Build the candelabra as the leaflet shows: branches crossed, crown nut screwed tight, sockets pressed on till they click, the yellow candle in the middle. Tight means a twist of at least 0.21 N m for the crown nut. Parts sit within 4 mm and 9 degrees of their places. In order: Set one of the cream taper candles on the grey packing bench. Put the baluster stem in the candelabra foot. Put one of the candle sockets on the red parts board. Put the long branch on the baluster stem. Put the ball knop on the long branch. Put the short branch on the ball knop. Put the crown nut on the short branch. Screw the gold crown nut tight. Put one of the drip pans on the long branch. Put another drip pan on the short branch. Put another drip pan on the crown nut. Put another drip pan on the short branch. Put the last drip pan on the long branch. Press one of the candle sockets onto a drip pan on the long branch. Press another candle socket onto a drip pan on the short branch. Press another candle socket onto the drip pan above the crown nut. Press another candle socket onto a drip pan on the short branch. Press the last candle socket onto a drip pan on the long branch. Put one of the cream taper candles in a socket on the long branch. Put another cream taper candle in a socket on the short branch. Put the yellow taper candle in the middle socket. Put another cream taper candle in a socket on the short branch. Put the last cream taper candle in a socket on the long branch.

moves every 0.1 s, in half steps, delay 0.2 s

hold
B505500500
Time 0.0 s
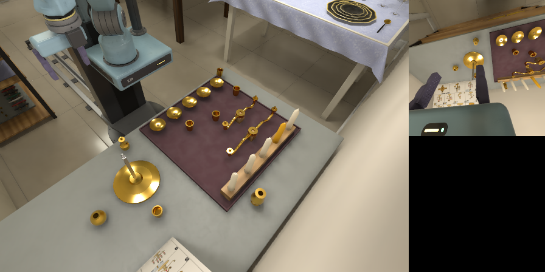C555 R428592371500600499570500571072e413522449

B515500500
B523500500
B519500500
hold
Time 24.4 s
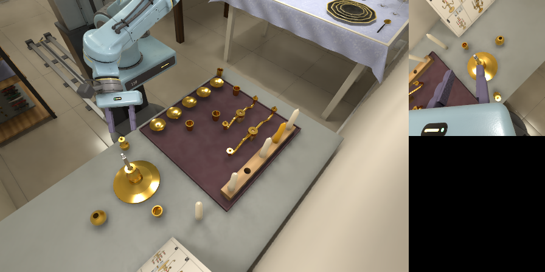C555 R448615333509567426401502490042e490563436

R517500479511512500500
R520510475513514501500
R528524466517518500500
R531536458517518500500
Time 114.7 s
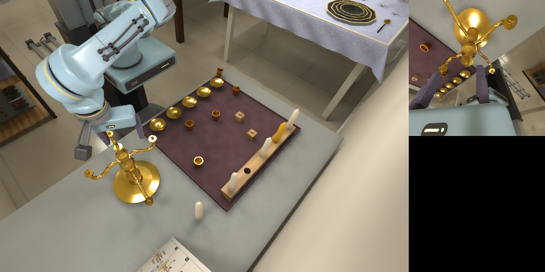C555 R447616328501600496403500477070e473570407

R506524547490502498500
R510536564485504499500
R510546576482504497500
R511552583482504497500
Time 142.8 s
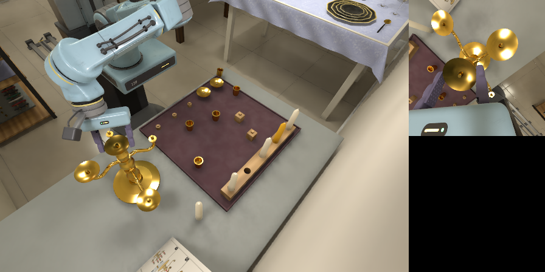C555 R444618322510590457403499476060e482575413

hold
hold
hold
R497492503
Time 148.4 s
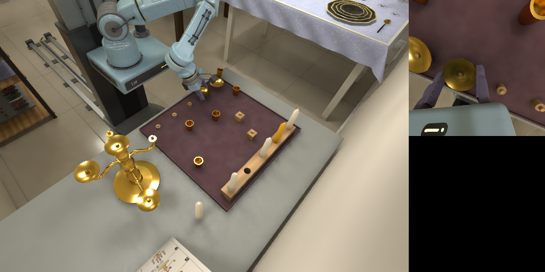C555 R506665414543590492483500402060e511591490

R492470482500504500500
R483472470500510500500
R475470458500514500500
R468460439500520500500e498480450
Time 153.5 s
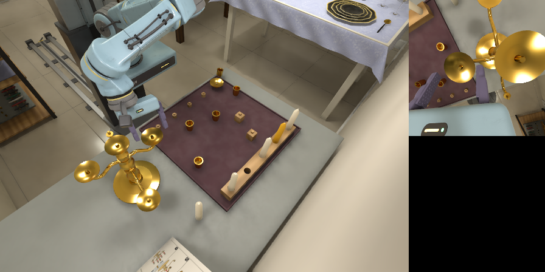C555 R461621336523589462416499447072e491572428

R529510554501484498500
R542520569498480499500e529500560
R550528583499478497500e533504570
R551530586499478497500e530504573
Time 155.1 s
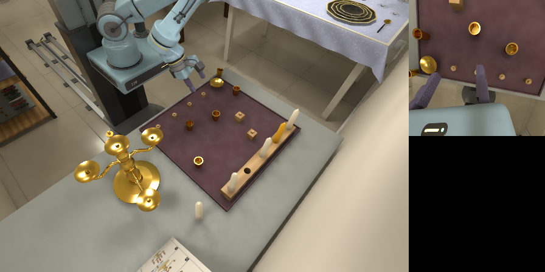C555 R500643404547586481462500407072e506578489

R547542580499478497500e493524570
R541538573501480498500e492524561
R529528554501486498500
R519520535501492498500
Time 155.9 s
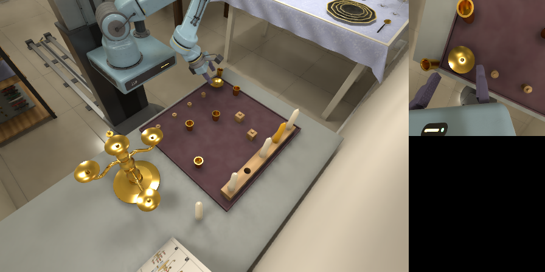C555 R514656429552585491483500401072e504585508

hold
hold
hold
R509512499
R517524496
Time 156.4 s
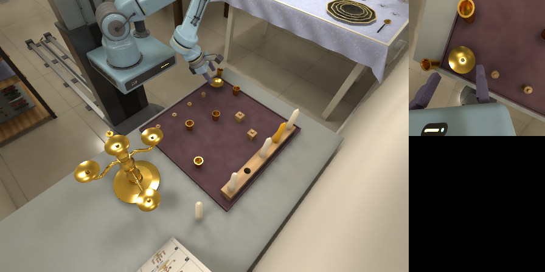C555 R514656429552585491483500401072e504585508

R521530495
R520532497
R518530498
R513522499500500500493
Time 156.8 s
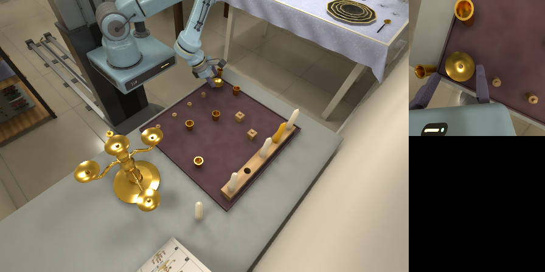C555 R518662428552585491483500401072e506589507

R508512501
R504504506500500500460
R502500507500500500460
R499500502500500500460
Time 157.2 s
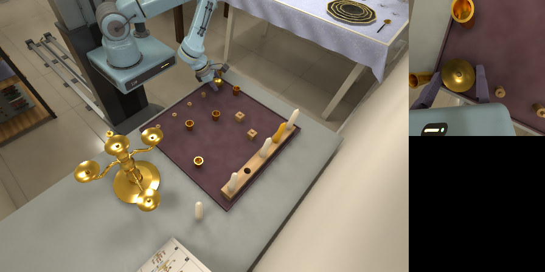C555 R521665428552585491483500401061e506592507

R500500500500500500490
R499500502500500500490
R499500502500500500490e500508504
hold
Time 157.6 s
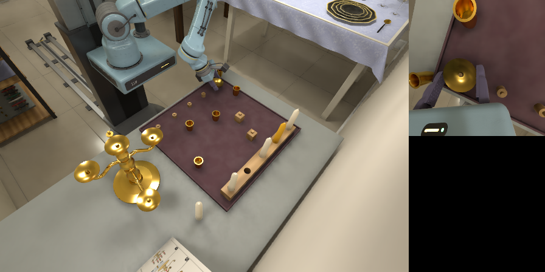C555 R521665429552585491483500401060e506592508

hold
hold
R499482497
R497466497
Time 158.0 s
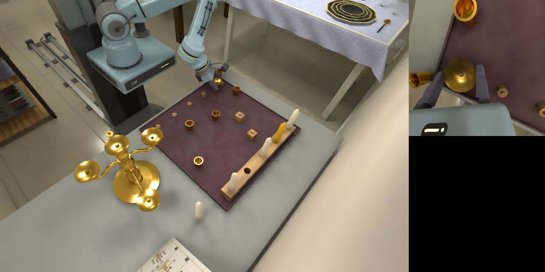C555 R520665429552585491483500401060e506593508

R490468492500502500500
R482478485500504500500
R471484474500510500500
R461486466500514500500
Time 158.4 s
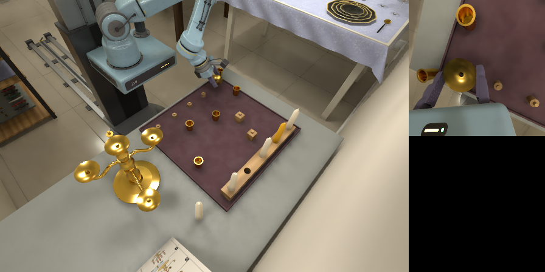C555 R518659427552585490482500402060e505587507

R444482451500518500500e511490455
R429478439500520500500e513488437
R424478435500522500500e512484428
R421476432500524500500e509482420
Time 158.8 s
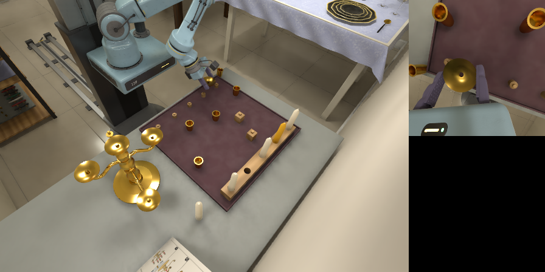C555 R506655417551585484469500405060e507585497

R419476431500524500500e505482414
R419476431499524502500e501484413
R421478432499524502500e495484411
R420478434500524500500e492486409
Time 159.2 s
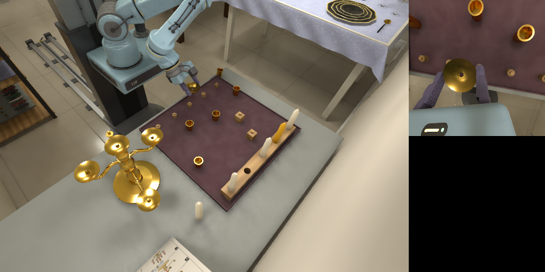C555 R489650402547585475453500412060e508580478

R418476433500524500500e488486408
R419476431500524500500e483486408
R423478432500524500500e478488412
R422476434500524500500e474490415
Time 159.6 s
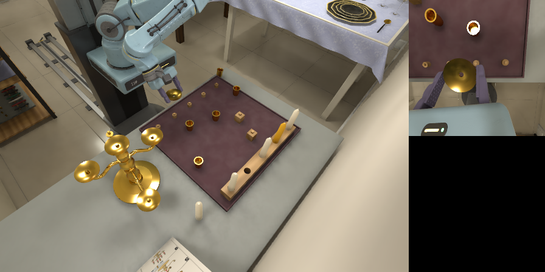C555 R470645387542585467437500422060e505577458

R420476434499524502500
R419476431499524502500
R420476434500522500500e462492419
R420476434500524500500e461496423
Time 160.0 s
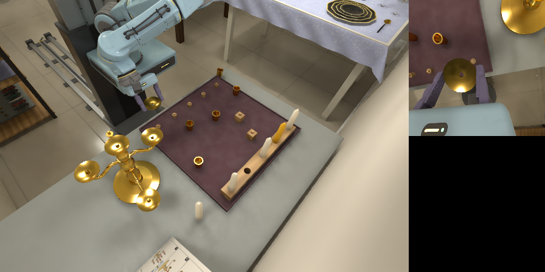C555 R453640372534585460424500435060e498574439

R424480435500524500500e460496429
R432480442500520500500e461496440
R446484456498514499500e468498454
R464490471498510499500
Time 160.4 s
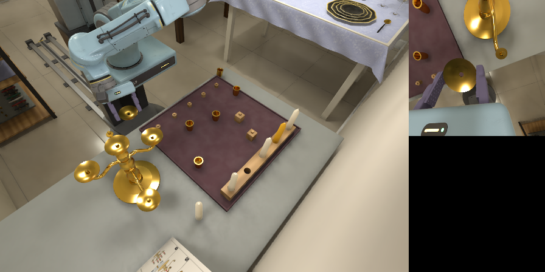C555 R436635358527585455414500448060e489573424

R483496487499506502500
hold
R502498501500500500500
hold
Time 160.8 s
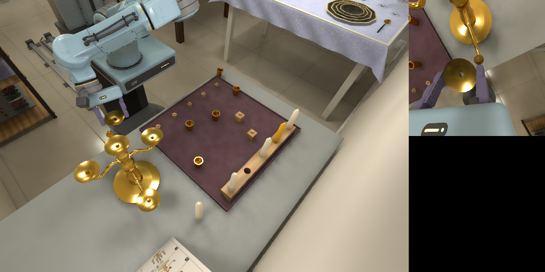C555 R431634354525585453412500453060e487574420

R500500500
hold
hold
R491502484
R480506467
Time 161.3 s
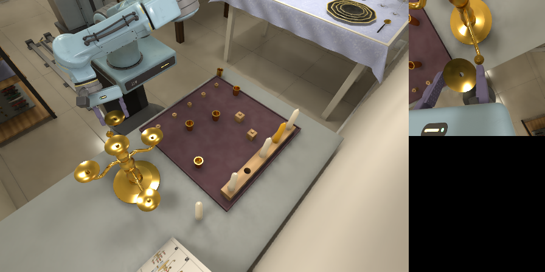C555 R431633354525585453412500453060e487573420

R476508461
R480508469502500501500
R488512481
R495518492
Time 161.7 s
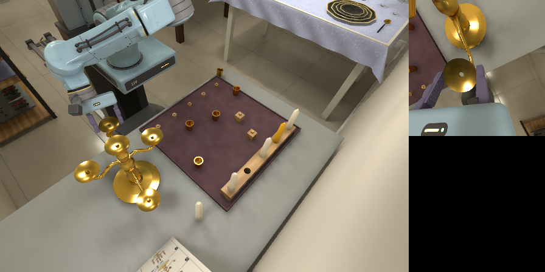C555 R427635347525585454412500453060e482574413

R498520499
R500518500
R500516500
R500516500
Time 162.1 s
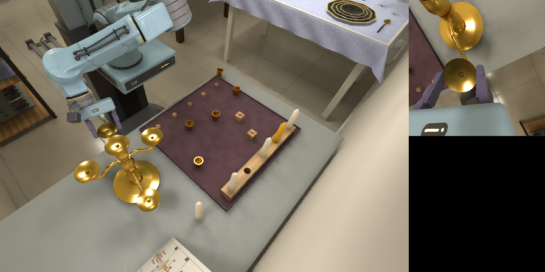C555 R426639346525585454412500453060e481577411

R500510500
hold
hold
R502504501500500500515
Re504510500
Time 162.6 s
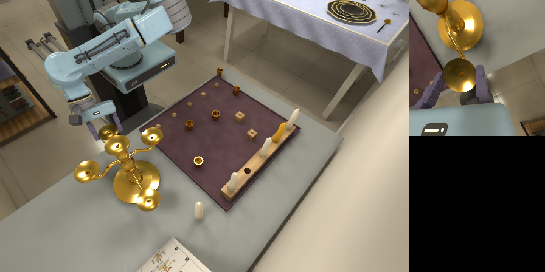C555 R426641346525585454412500453060e481577410

hold
hold
R497492503
R490480509
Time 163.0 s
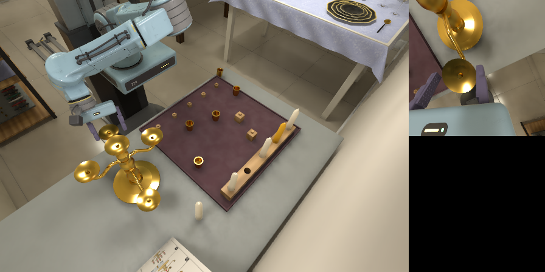C555 R426641346525585454412500453072e482579410

R489464517
R498452527
R526456533502500501471
R561476532504504501500e549494563
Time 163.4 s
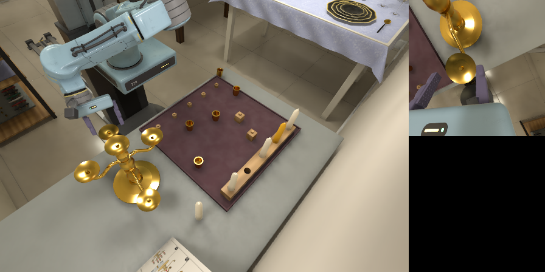C555 R425634350525585454412500453072e481573413

R586492526503506503500e565514576
R600500525503504503500e564518584
R600504523506504502500e556520583
R602508517506506502500e551524579
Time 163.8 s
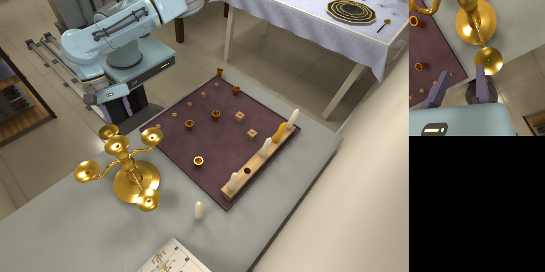C555 R442631356522587455411500455043e493574430

R604516507503506503500e542528569
R603524498503506503500e536534557
R600532489504504501500e530542539
R596540478504502501500
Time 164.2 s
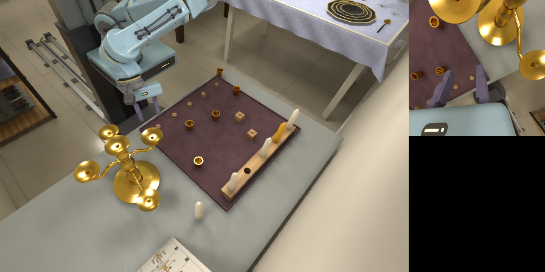C555 R465634358519589458409500459043e503580445

R586548464
R578554457
R570558450500500500500e508554473
R559560445e505556465
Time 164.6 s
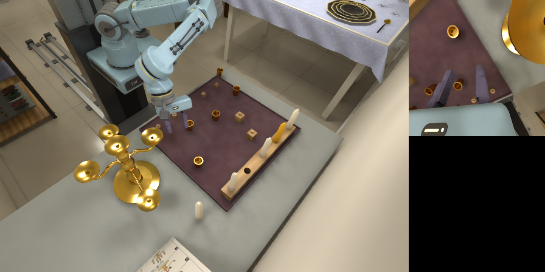C555 R484644351517590459408500461043e507590446

R542550452501502498500e499546463
R529536464e496530471
R517520479
hold
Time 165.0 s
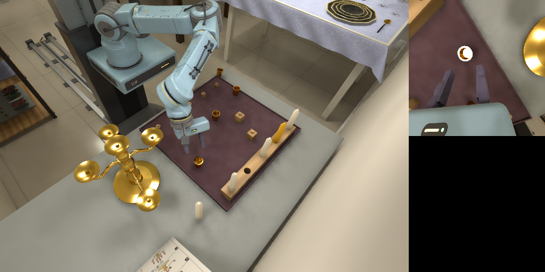C555 R495655341517590460408500462043e508600440

hold
hold
hold
hold
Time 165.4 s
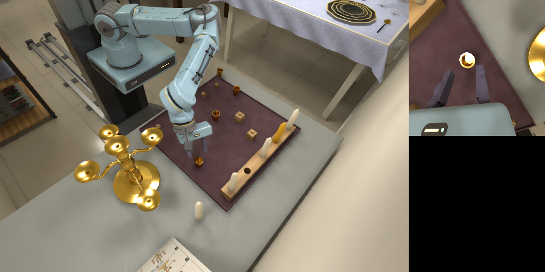C555 R495656340517590460408500461043e507600439

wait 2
R503514493
R505526487
R506534485
R506534485
R505530487
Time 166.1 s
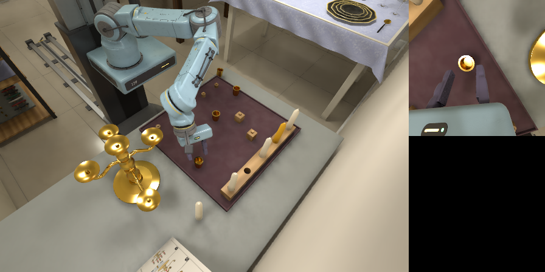C555 R496660338517590460408500461043e507603436

R504524489500500500490
R506514496
R508504501500500500460
R507498503500498500467
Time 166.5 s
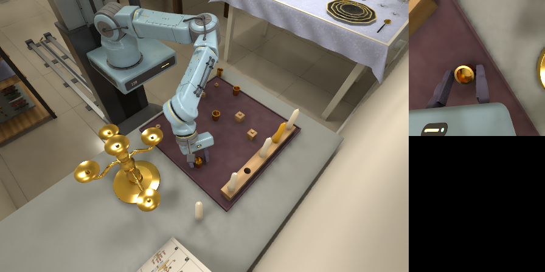C555 R497666335517590460408500462038e507607434

hold
hold
R500480500
R500462500
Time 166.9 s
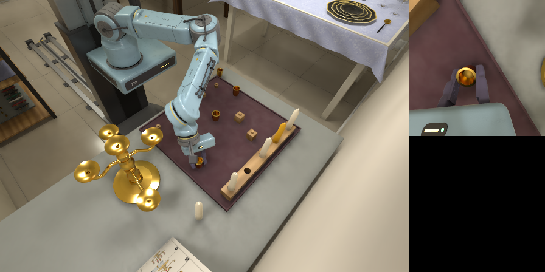C555 R498666335517590460408500461029e507607435

R499460502e500482506
R500462500
R499460497
R497452497
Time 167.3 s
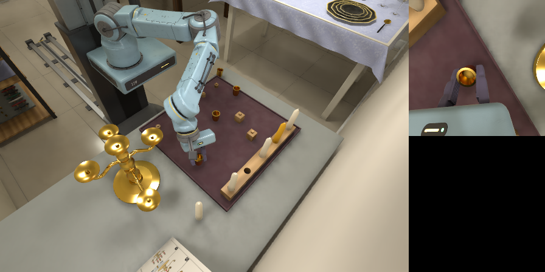C555 R498659336517590460408500461028e506602435

R494432493
R490414486
R480408473e476452478
R471412463500498500500
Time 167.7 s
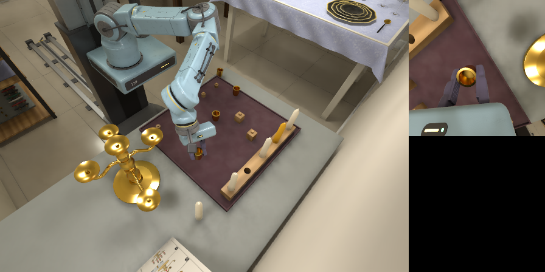C555 R497646334517590460408500461028e504593434

R462428449500490500500
R454448442500482500500
R458472446500484500500
R467488458500488500500
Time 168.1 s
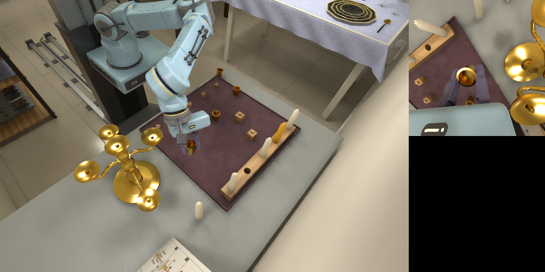C555 R490628325519590461410500456028e495584423

R476496467500492500500
R475498469500494500500
R467502458500488500500e463508452
R455506443500484500500e448512435
